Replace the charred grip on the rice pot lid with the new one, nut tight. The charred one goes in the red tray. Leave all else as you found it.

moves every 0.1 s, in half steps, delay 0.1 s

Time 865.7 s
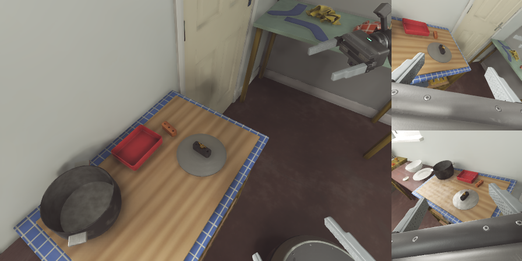C551 R586582373406530485485503599110e687599415 L540588269476533591588468535110e541598156

hold
R500494500 L500494500
R500480500e498482501 L500480500e498482501
R500464500e498464501 L500464500e500464500
R502450499e500452500 L502450499e500450500
R502448499e498450501 L502448499e500448500
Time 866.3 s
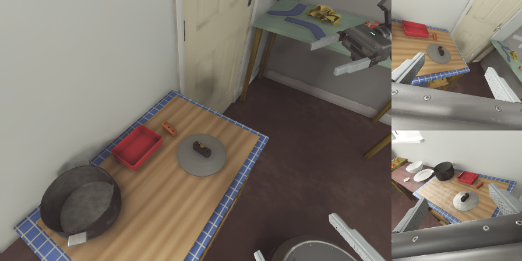C551 R586577374406530485485503599110e686595415 L540583269476533591588468535110e541594157

R500454500e504450500 L502454499e500454500
R497468499e506462499 L498470501e501466497
L500488500e500486496
R500498500
L500498500
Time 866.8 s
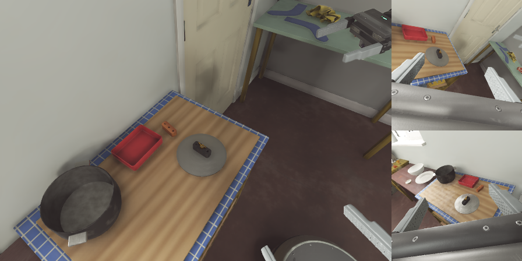C551 R586569373406530485485503599110e687585415 L540576269476533591588468535110e541585156

hold
hold
hold
B505500498
B516500493
B530500486
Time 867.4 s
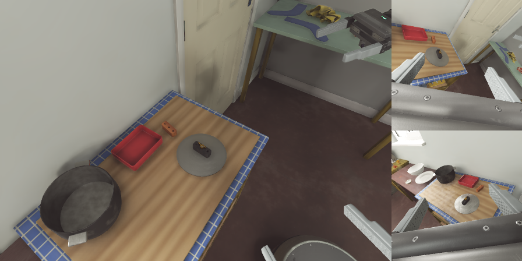C551 R586568374406530485485503599110e686585416 L539575269476532591588469534110e538585158

B544499480
B554499476
R494504505 B560499474
L501500502 B563499473
B562498472
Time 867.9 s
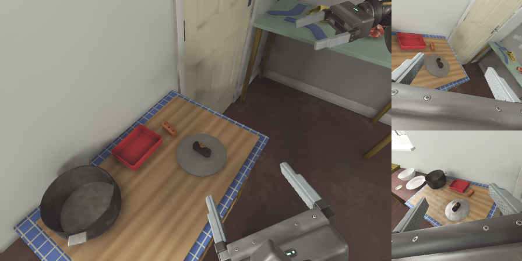C551 R571569391405530492493503600110e674585426 L517575290483533593591468528110e505585182

B555499475
B547499480
B536499485
B520500490
L506496493
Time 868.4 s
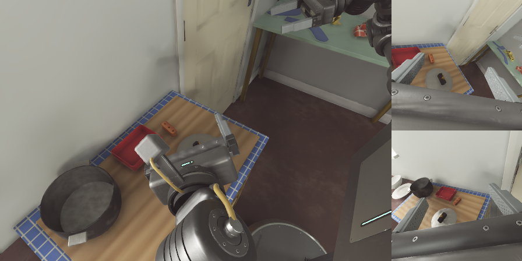C551 R559569409405530500501503600110e666585434 L497576313491533594593468520110e481585202

hold
hold
L500500500
hold
hold
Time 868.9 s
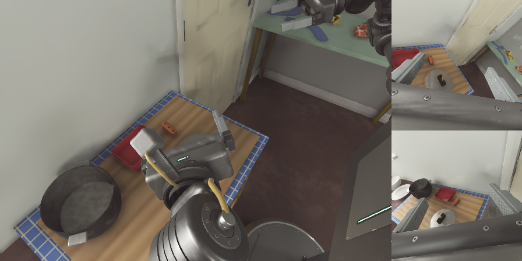C551 R560568409405530500501503600110e666585434 L498575313491533594593468520110e481585202

hold
hold
hold
hold
R494508496498500496500 L500510504500504500500
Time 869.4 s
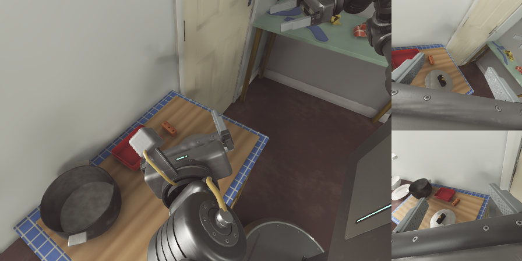C551 R560568409405530500501503600110e666585434 L498575313491533594593468520110e481585202

R488518488496502491500 L504522509500508500500
R477532475494504483500e438482513 L506542517498514501500
R467546467491506476500e424464513 L505562524496520502460
R456562457488508468500e410446511 L507582534497526503460
R451570452486510465460e401438506 L509592538499530503460
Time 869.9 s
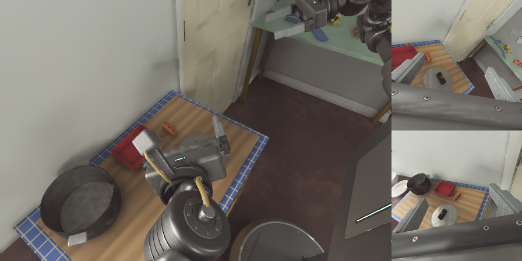C551 R555576404409542500504508600110e652580437 L499585317501534594595469510107e481595203

R450574448487510462460e393430497 L512600541502530504460
R450574448487510462460e396430489 L510602541503526505462
R450574448487512462460e396428480 L512602541503520507500
R452576449487514462460e396430471 L513602542503518507500
R452576449489514461500e397432464 L513600542504514509500
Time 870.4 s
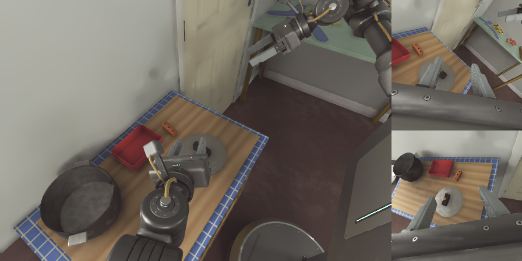C551 R542594391427568501518517597063e626562434 L502610327520534592596474489048e484616209

R452576449489514461500e399434454 L512600541506512513500
R451574448489516463500e398436446 L512602541505510515500
R451574448489516463500e400438436 L510602541504508518500
R451574448491516462500e397448429 L511600543503506521500
R450576450491518462500e394464423 L513600542503504521500
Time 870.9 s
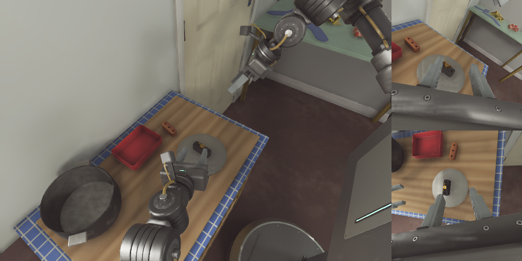C551 R531611380450586502534518592044e605550424 L504632337525533591596484479048e488629215

R451574452492518464500e395484421 L511592539502504519500
R451572452494518463500e392506420 L511584537503502516500
R453572451495518465500e392530420 L509568533501500511500
R455574450495516465500e401532414 L508552527501500506500
R457576456496516469500e413530412 L505534520
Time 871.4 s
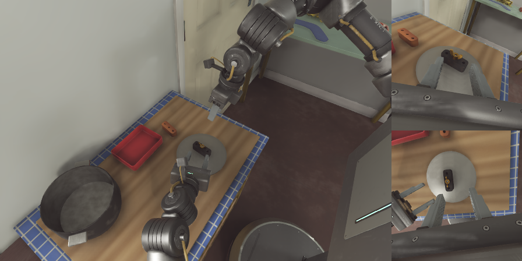C551 R518630368480598501553509585044e578547404 L507655347523534591597499476048e495642222

R464574466498512477500e427536424 L503522512
R478566477500508485500 L502510504
R490560487498504492500
R496544495
R500528500500502500500
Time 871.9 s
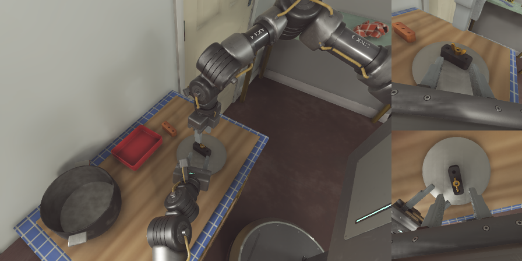C551 R510649360500600500561500579044e561559388 L508660349523534591597500476048e497645224

R500512500 L500498500
hold
hold
hold
R500510500
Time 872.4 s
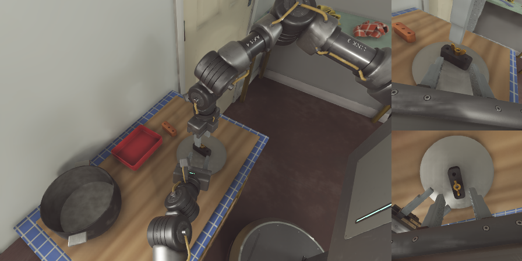C551 R510651360500600500562500579044e561560388 L508660349523534591597500476048e496644224

R500522500
R502538499
R501548502
R501554502
R500548500
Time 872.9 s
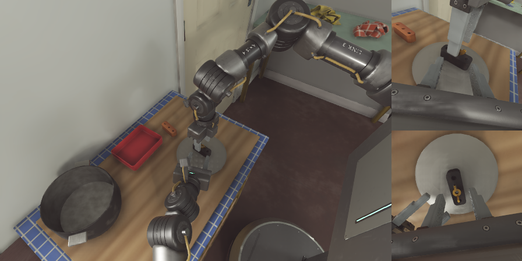C551 R510660360500600500562500579044e559566389 L508660349523534591597500476048e496644224

R500536500
R500522500500500500460
R500510500500500500460
R500504500500500500460
R500502500500500500460
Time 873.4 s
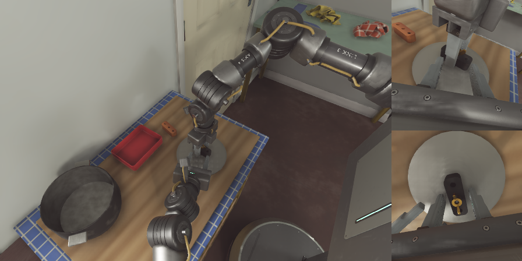C551 R510666360500600500562500579029e558570388 L508660349523534591597500476048e496644224

R500502500500500500471
hold
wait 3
R500500500500542500500
R500500500500584500500
R500502500500610500500e502522510
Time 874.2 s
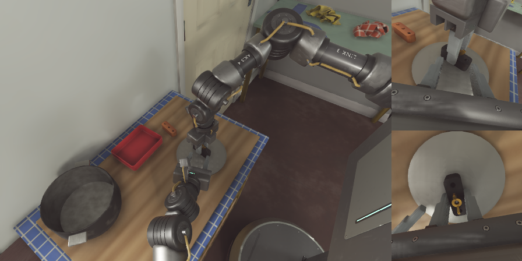C551 R510666360500600500580500560026e558572389 L508660349523534591597500476048e496644224

R501502502500612500500
R502500499500610500500e502504504
R502502499500604500500
R500502500500570500500
R500502500500532500518
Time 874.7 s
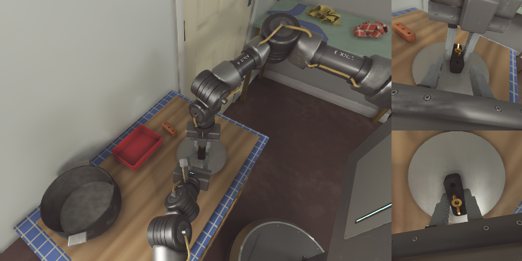C551 R510666360500600500598500478026e558575391 L508660349523534591597500476048e496645224

hold
hold
R500498500
hold
hold
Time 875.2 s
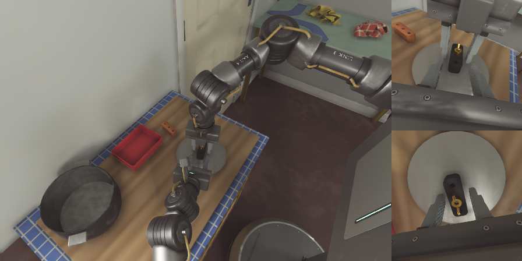C551 R510666360500600500597500475044e558575391 L508660349523534591597500476048e496645224

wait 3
R500496500500492500500
R500492500500484500500 L501500502
R500486500500474500500 L502506508
R500484500500470500500 L504514514
R500484500500472500500 L506522523500498500500
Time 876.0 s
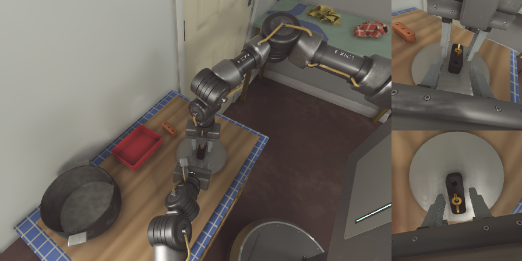C551 R510664360500600500600500491044e559573390 L508661351523534591597500476048e497645226

R500488500500476500500 L508526532
R500492500500470500500 L507522530
R500496500500464500460 L505512520500500500460
R499500498500472500460 L502506510500500500460
R499502498500488500460 L502502504500500500460
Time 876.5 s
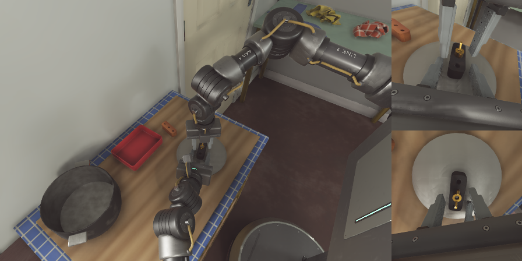C551 R510662360500600500599500516034e559571390 L509665356522534591597500477038e499648231

R502502499500498500466e498496496 L500502500500500500462
R502500499e498496496
Re499496498
R500500500
hold
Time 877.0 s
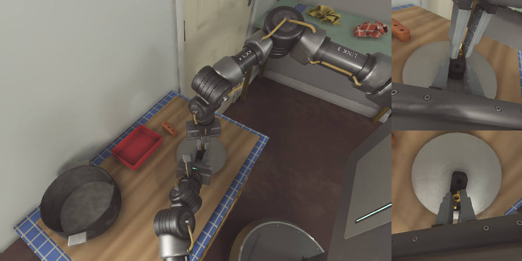C551 R510662360500600500599500517013e559570389 L509666356522534591597500477026e499648231

hold
hold
R500500500500454500500 L500502500
R500500500500408500500 L500504500
R500500500500382500500
R500500500500382500500e500468485
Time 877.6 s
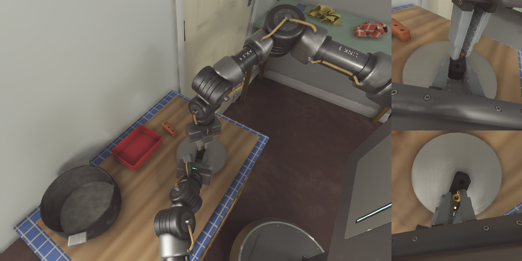C551 R510662360500600500585500553013e558567388 L509666356522534591597500477026e499648231

R500500500500380500500
R498500501500378500500
R500500500500380500500
R500500500500380500500
R500500500500380500500e500486491
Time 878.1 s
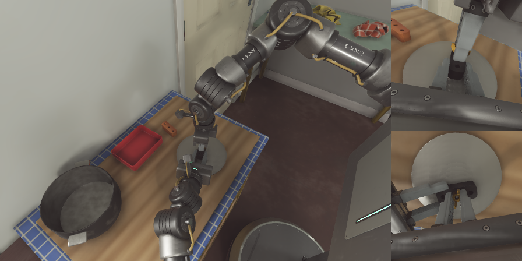C551 R510662360500600500498500600013e558560384 L509666356522534592597500477026e499648231

R500500500500380500500e499500498
R499500498499380498500
R499500498499382498500e499500498
R499500498499380498500e500502500
R500500500499380498500
